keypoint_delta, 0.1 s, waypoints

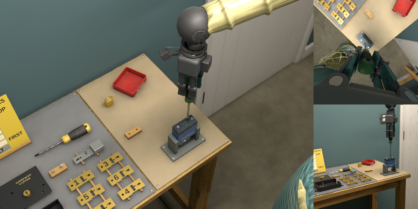R 90 957 770, 1 100 0, 39 0 92, 31. Camera 1262, 0 80 59, 100 0 0

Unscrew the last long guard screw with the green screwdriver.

R509499507484499536515499464
